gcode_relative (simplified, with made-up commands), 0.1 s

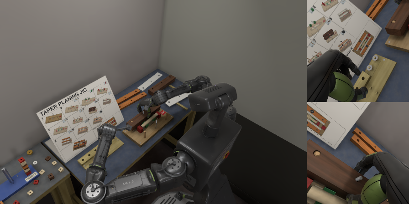R 501 -120 82, 0 0 -100, 100 -1 0, 47, tips 15 14 125, 24 76 125, 7 76 125, -10 43 56, -22 42 51. L 470 198 138, 0 0 -100, -87 50 -1, 17, tips 15 -25 124, 15 -68 125, 6 -44 75, -10 -40 66, -22 -39 60. Base. Camera -189 710 1204, 44 -58 -68, -75 -65 7

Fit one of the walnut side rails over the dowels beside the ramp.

T1 G91 G1 X0.0 Y0.0 Z0.0 A0.0 B0.0 C0.0 S35.1
T1 M100 (thumb) 0.0 -6.2 0.0
T1 M100 (index) 0.0 4.0 0.0
T1 M100 (middle) 0.0 4.0 0.0
